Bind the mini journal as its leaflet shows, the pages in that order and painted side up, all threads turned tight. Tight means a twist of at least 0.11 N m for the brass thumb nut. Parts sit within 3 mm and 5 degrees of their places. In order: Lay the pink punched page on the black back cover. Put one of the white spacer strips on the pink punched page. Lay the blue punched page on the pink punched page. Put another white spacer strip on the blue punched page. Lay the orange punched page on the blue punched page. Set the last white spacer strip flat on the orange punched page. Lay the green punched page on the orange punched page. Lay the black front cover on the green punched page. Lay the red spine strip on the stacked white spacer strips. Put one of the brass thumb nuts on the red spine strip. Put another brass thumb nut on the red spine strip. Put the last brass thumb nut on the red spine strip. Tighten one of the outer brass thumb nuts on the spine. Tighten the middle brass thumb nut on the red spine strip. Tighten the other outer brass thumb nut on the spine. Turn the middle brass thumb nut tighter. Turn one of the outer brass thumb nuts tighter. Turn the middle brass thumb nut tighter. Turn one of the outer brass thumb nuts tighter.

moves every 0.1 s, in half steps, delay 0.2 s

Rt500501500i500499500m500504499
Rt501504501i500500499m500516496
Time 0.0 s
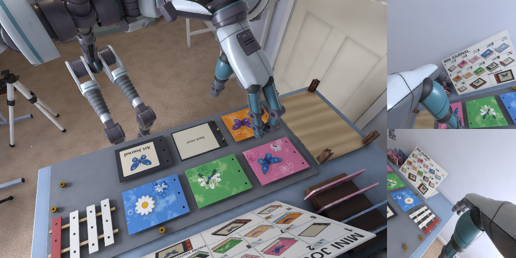C553 R379582295501600500561499420119t521486652i530630654m506630655e258560352 L521584328500600500439500579119t522514652i530370654m506370654e544579447

Ri500484504
Ri502481504m500512498
Ri504481503m500507499
Ri504480502m500506500
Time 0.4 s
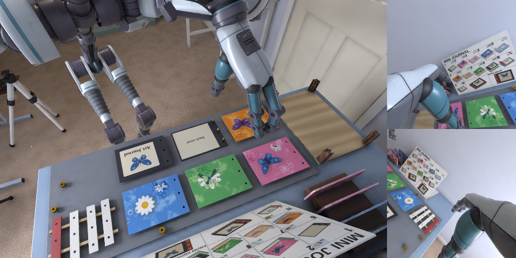C553 R379582295501600500561499420119t522490653i530621656m506645651e258560352 L521584328500600500439500579119t522514652i530370654m506370654e544579447

Ri503480500
Ri501481499
Ri499481498
Ri498482496
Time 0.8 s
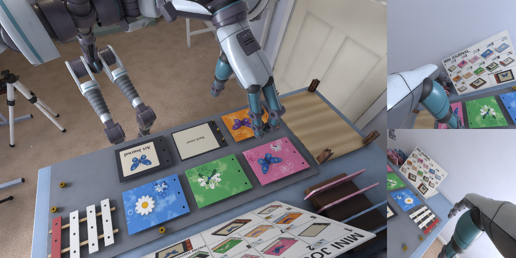C553 R379582295501600500561499420112t522491653i535594658m506652651e258560352 L521584328500600500439500579119t522514652i530370654m506370654e544579447

Ri498482495
Ri498482494
Ri498483493
Ri497484492
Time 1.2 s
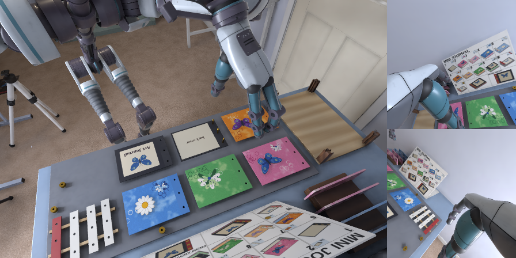C553 R379582295501600500561499420101t522490653i533571653m506652651e258560352 L521584328500600500439500579119t522514652i530370654m506370654e544579447

Ri497484491 B499502499
Ri498488492 B498506496
Ri499492493 B496511492
Ri499496495 B493517488
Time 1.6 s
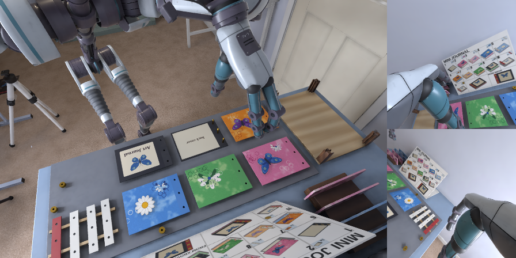C553 R379582295501600500560499420090t522490653i530550643m506652651e258560352 L521584328500600500439500580119t522514652i530370654m506370654e544579447

Ri500497495 B491523485
Ri499497495 B489528482
Ri500497495 B488531479
Ri500497495 B487534477
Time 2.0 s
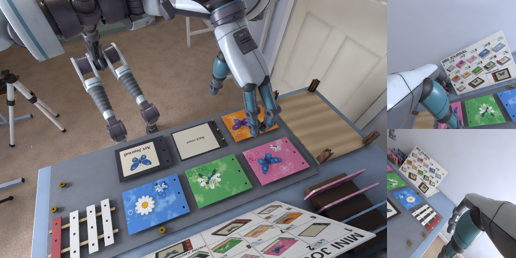C553 R377582302501600500557499418087t522490653i529544636m506652651e258560362 L520584330500600500442500582119t522514652i530370654m506370654e547579448

Ri500498495 B487536475
Ri500498495 B486538475
Ri499498495 B486538475
Ri500498495 B486537476
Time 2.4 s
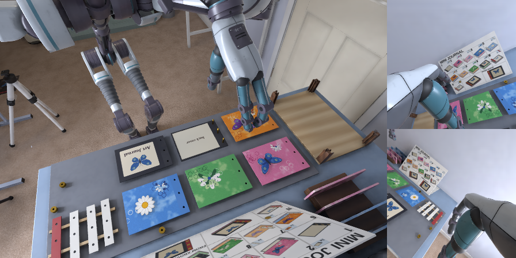C553 R373582316501600500552499414085t522490653i528540629m506652651e259560382 L518584334500600500448500586119t522514652i530370654m506370654e552579449

Ri500499495 B487535476
Ri500499495 B488532478
Ri500499495 B489528481
Ri500499495 B491523484
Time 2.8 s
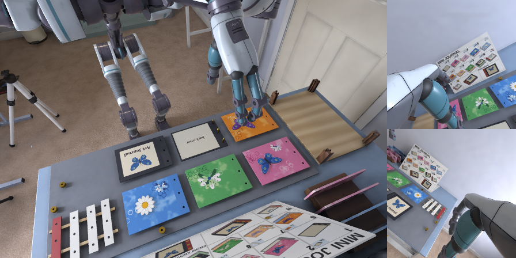C553 R371582330501600499546499411084t522490653i528538622m506652651e261560405 L516584338500600500454500589119t522514652i530370654m506370654e559579451

Ri500500495 B493519487
Ri500500495 B495513491
Ri500500495 B497507495
Ri500500495
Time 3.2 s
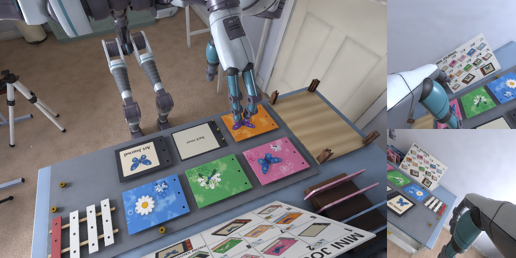C553 R370582339501600499542499409084t522490653i528537616m506652651e264560420 L515584340500600500458500591119t522514652i530370654m506370654e563579451

Ri500500495
Ri500500495
Ri500501495
Ri500501495
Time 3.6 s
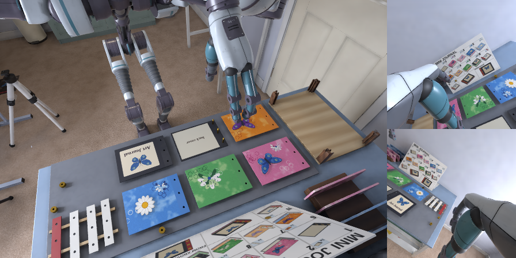C553 R369582340501600500541499409084t522490653i528537609m506652651e264560423 L515584340500600500459500591119t522514652i530370654m506370654e564579451

Ri500501495
Ri500501495
Ri500501495
Ri500501495
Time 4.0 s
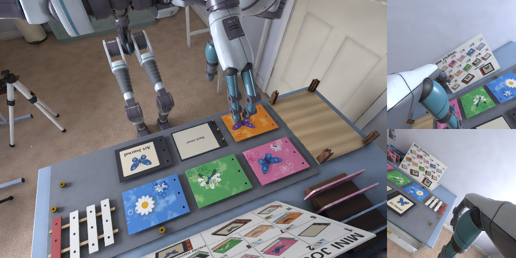C553 R369582340501600499541499409084t522490653i528539602m506652651e264560423 L515584340500600500459500591119t522514652i530370654m506370654e564579451

Ri500502495
Ri500502495
Ri500502496
R498502499i500502496
R497504498501502498500i501502496
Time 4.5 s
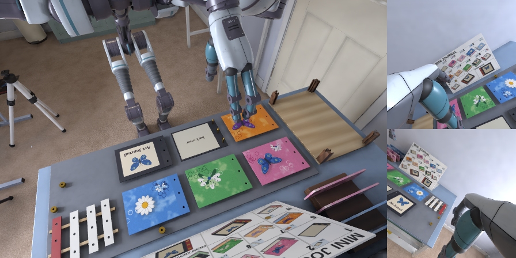C553 R369582340501600500541499409085t522490653i528541595m506652651e264560423 L515584340500600500459500591119t522514652i530370654m506370654e564579451

R494506498i501502496
R492508497501502498500i501503496e496512502
R492510497501504498500i500503496e493516503
R491512496502504497500i500503496e494520501
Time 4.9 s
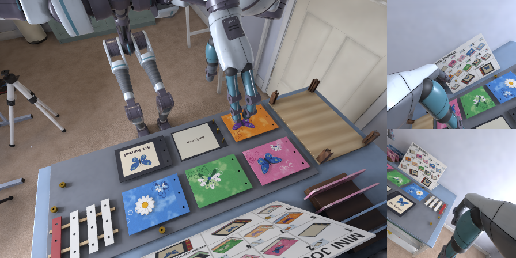C553 R369583340501600500540499408087t522490653i529543590m506652651e264562423 L515584340500600500459500591119t522514652i530370654m506370654e564579451

R491514496503504495500i500503496e494522501
R489516495503506495500i500503496e494524501
R492520494502506497500i501503497e494530498
R492522494502506497500i501503497e496536495
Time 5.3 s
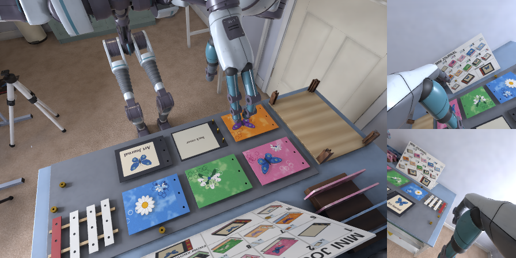C553 R367585339504600501538500407089t522490653i529547584m506652651e263566423 L515584340500600500459500591119t522514652i530370654m506370654e564579451

R494524494503506495500i501503498e496538495
R497524493504504493500e500534493
R500526493503504495500e501534491
R504528493503504495500e504538486
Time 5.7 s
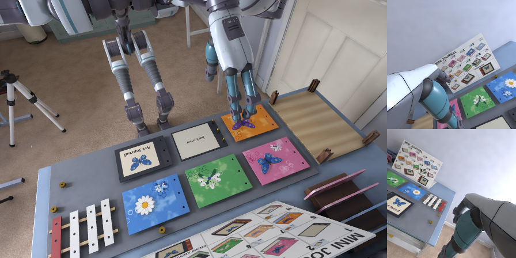C553 R365590338508600503534501406091t522490653i530551580m506652651e262574422 L515584340500600500459500591119t522514652i530370654m506370654e564579451

R509530494504504493500
R514530493504504493500
R519532493503502495500e510542478
R523530494505502496500e513542473
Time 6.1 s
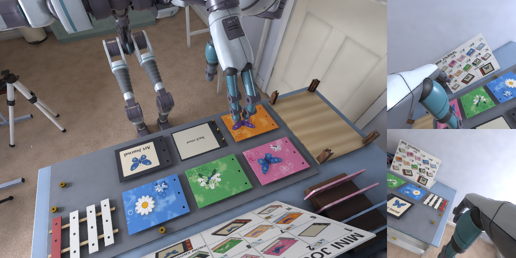C553 R366595336512599506531502405091t522490653i530552580m506652651e262582419 L515584340500600500459500591119t522514652i530370654m506370654e564579451

R530526494505500496500e515542469
R538526494503500495500e523538465
R543526493503500495500e523540465
R547524495502498497500e527532463
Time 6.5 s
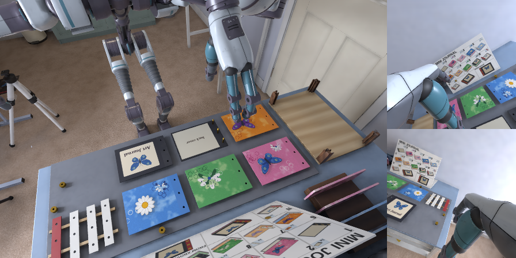C553 R371602335516598509530504405091t522490653i530552580m506652651e265591414 L515584340500600500459500591119t522514652i530370654m506370654e564579451

R550522497503498499500e530530458
R554516498503496499500e534526456
R559514498e538522453
R560512499500496500500e536516457
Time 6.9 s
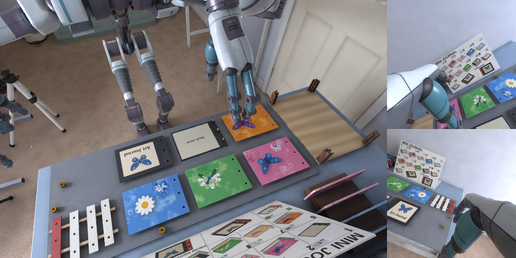C553 R381607334518598512531506405091t522490653i530552580m506652651e271598406 L515584340500600500459500591119t522514652i530370654m506370654e564579451

R564510502499494502500e540512454
R563504503499494502500e543506454
R564504504499494502500e542502456
R562502505498496503500e543496457
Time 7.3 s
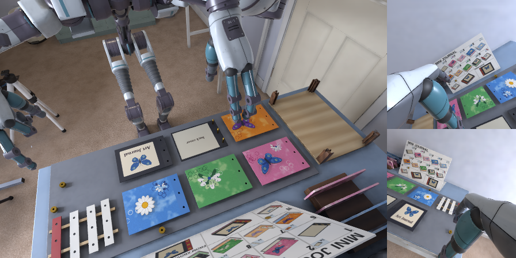C553 R394609334517598513534507406091t522490653i530552580m506652651e279602396 L515584340500600500459500591119t522514652i530370654m506370654e564578451

R562498505497496505500e543492457
R559496508495494504500e540488462
R557496509495494504500e544486462
R554494509494494506500e543482464
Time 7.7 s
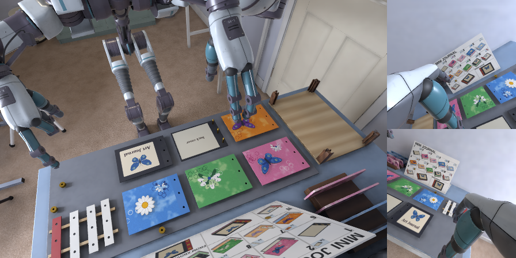C553 R407610335514598513537507407091t522490653i530552580m506652651e289602386 L515584340500600500459500591119t522514652i530370654m506370654e564578451

R551494510494496506500e538478468
R548492508494496506500e536474471
R545492508494496506500e535476473
R539492509494496506500e533476476
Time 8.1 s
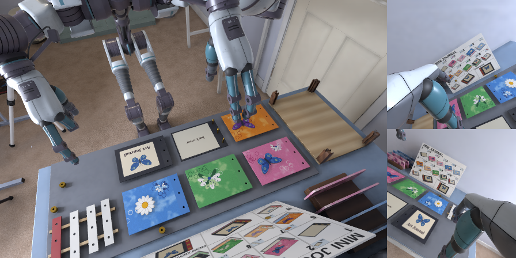C553 R418609337510599509540505409091t522490653i530552580m506652651e297598379 L515584340500600500459500591119t522514652i530370654m506370654e564579451

R535494509494498506500e532480478
R533492508494498506500e530480479
R529494507495498504500e524476485
R524492507495498504500e521478487
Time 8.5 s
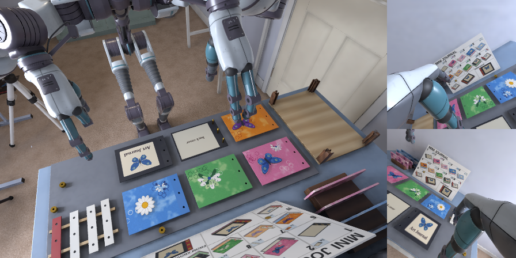C553 R427607338505600505542502409091t522490653i530552580m506652651e305593373 L515584340500600500459500591119t522514652i530370654m506370654e564579451

R520494506495498504500e519480489
R517496504498498503500e516484491
R512496503498498503500
R508498503
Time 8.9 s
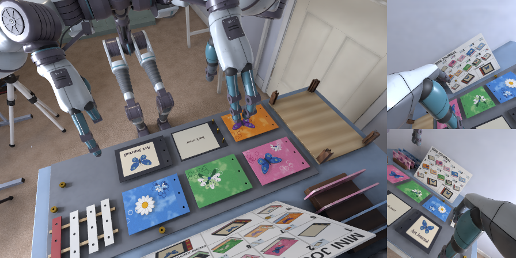C553 R432606340502600502544501410091t522490653i530552580m506652651e310589370 L515584340500600500459500591119t522514652i530370654m506370654e564579451

R506498502
hold
hold
hold
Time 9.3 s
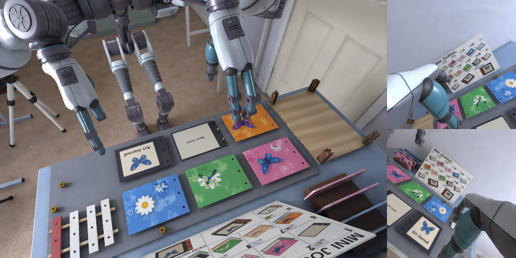C553 R434605340500600501544500410091t522490653i530552580m506652651e312587369 L515584340500600500459500591119t522514652i530370654m506370654e564578451

R517506499 L512506511500504500500
R538512501 L529516522500508500500
R567518501499500502500e558500471 L551526536500512500500
R585522502e575500466 L564534548500516500500
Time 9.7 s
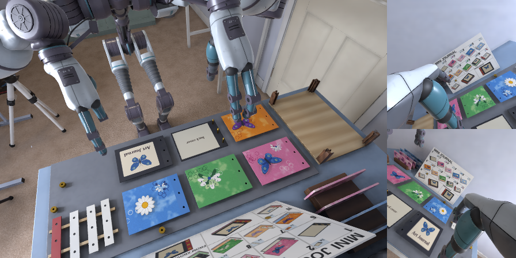C553 R436606340500600501544500410091t522490653i530552580m506652651e313587369 L516585342500600500460500592119t522514652i530370654m506370654e565579452

R600526502e589508463 L573538556499520502500
R605528500498500499500e594510467 L577540561501522503500
R610530501e599510470 L581544563502522501500
R610530501e603508475 L582542561500522500500
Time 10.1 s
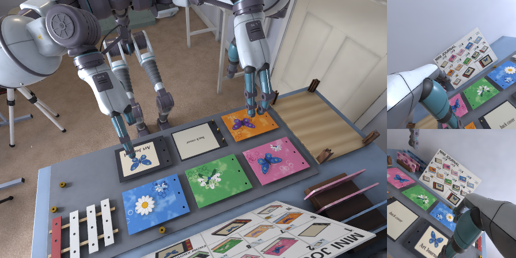C553 R454611340500600501544501410091t522490653i530552580m506652651e328588362 L530592352500600499472501596119t522514652i530370654m506370654e573585466

R610530501e603510479 L581546563500524500500
R610530501e604512485 L581544563502524501500
R610530501e600512490 L581542563502522501500
R608530500e604510495 L582542561501522503500
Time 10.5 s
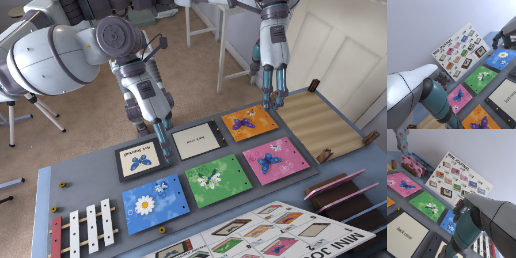C553 R477617340499600501544501410091t522490653i530552580m506652651e350590356 L547601365501600499489501599119t522514652i530370654m506370654e581592487

R607532502e604510499 L581544563501522503500
R608532500e600510504 L581544563502522501500
R608532500e600510509 L582544561500522500500
R608530500e599510513 L582542561500522500500
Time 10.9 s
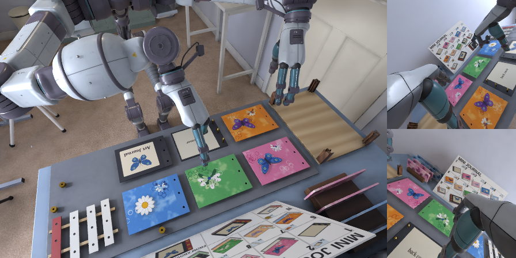C553 R500623340499600501544501410091t522490653i530552580m506652651e372592355 L564610378500600500506500600119t522514652i530370654m506370654e584596507

R608530500e599510518 L581542563500522500500
R610530501e600508523 L579542562502522501500
R610530501e601510529 L573540556502520501500
R608530500e600508533 L563534547500516500500
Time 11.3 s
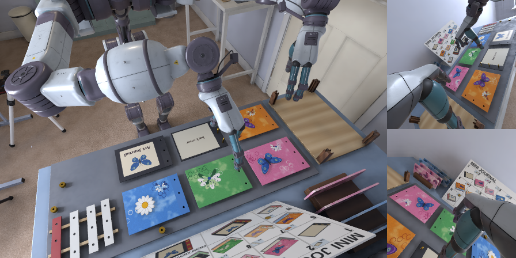C553 R523630340499600501544501410091t522490653i530552580m506652651e394593358 L581619391500600499522500598119t522514652i530370654m506370654e585597523

R609530498497500498500e602508539 L546524535500512500500
R608530500e600506545 L529516524502508501500
R605532500e599490549 L514508512
R599534499e593482552 L503502502
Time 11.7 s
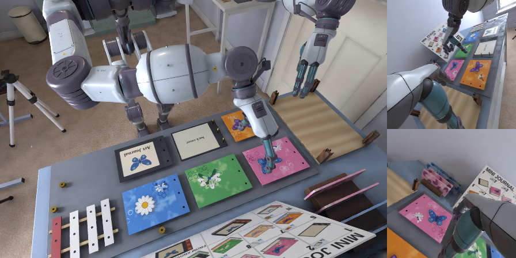C553 R546636340499600501544501410091t522490653i530552580m506652651e416595365 L593626400500600499533501594119t522514652i530370654m506370654e584597531

R573544498e571496542
R543554497
R517552497
R504538498
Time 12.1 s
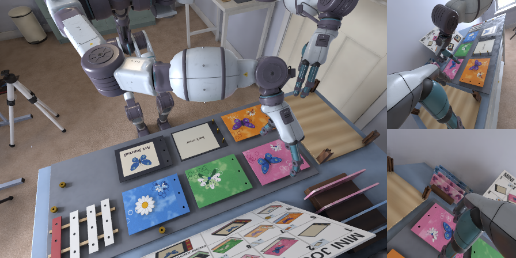C553 R564644341499600500544501410091t522490653i530552580m506652651e436593376 L594627402500600500533500594119t522514652i530370654m506370654e584597532

R498520499 L500500500
hold
hold
hold
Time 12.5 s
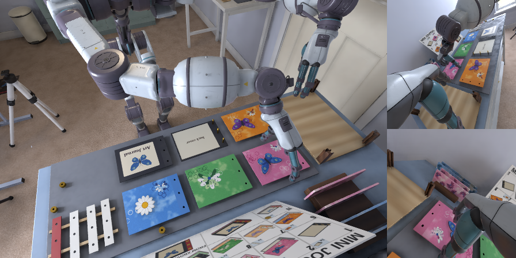C553 R565651340500600500544500410091t522490653i530552580m506652651e438597377 L594627401500600500533500594119t522514652i530370654m506370654e584597532

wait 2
R499504497
R498508496
R499510497
R499510497
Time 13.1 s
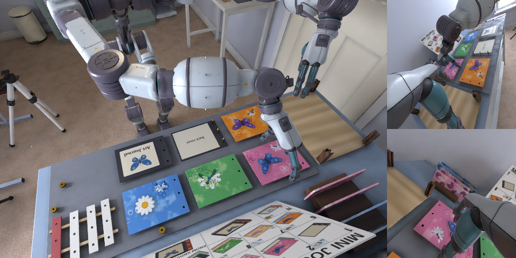C553 R565651340500600500544500410091t522490653i530552580m506652651e438598377 L594627401500600500533500594119t522514652i530370654m506370654e584597532

R500510500
R500510500
R500508500
R500506500
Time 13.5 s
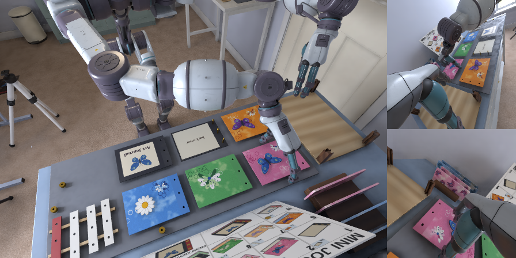C553 R565654340500600500544500410091t522490653i530552580m506652651e437599377 L594627401500600500533500594119t522514652i530370654m506370654e584597532

R500506500
R500506500
R500508500t499500501
R500510500t499502501
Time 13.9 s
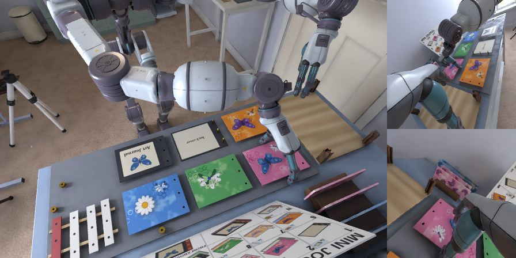C553 R565655340500600500544500410091t522490653i530552580m506652651e437600377 L594627401500600500533500594119t522514652i530370654m506370654e584597532

R500500500t498503501
hold
R500502500t499501500
Rt500499500
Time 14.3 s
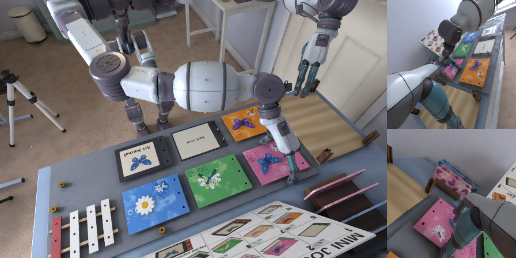C553 R565655340500600500544500410090t522491653i530552580m506652651e438600378 L594627401500600500533500594119t522514652i530370654m506370654e584597532

Rt500498500
Rt499498500
Rt498498499
R500504500500498500500t498498499
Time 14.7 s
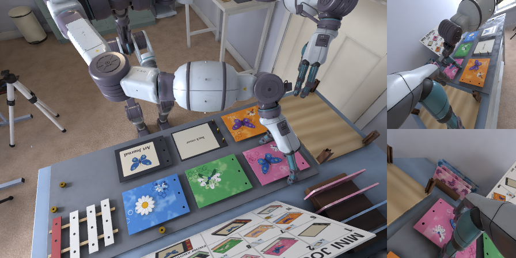C553 R565655340500600500544500410091t522491653i530552580m506652651e438600378 L594627401500600500533500594119t522514652i530370654m506370654e584597532

R500506500t499497498
Rt499502500
Rt498501500
Rm500500499
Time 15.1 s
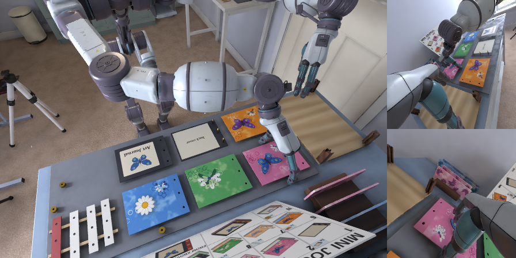C553 R565655340500600500545500411093t521489652i530552580m506652651e438600378 L594627401500600500533500594119t522514652i530370654m506370654e584597532

Rt497506502
Rt497509503m500497500
Rt502513502m500488503
Rt502508500m500488503
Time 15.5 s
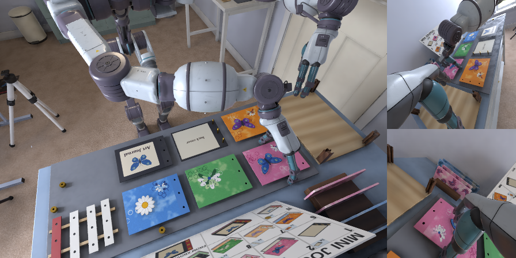C553 R565655340500600501545501411092t520490653i530552580m506652650e438600378 L594627401500600500533500594119t522514652i530370654m506370654e584597532

Rm500489503
Rm500487503
Rt501506500m500483504
Rt501507500m500482504
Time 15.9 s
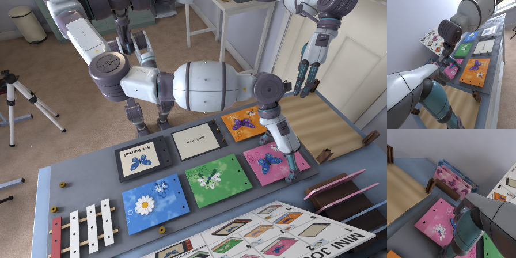C553 R565655340500600500545500411083t521494653i530552580m506643652e438600378 L594626401500600500533500594119t522514652i530370654m506370654e584597532

Rm501482504
Rt501507500
R500508500
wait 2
R500494500
R500478500m501482503
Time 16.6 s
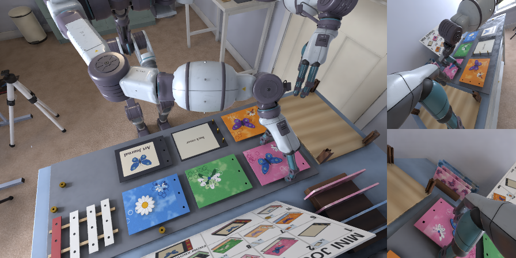C553 R565655340500600500545500411080t523496652i530552580m506640653e437600377 L594626401500600500533500594119t522514652i530370654m506370654e584597532

R500452500
R491436503
R458448513e456474468
R423472521e421486450
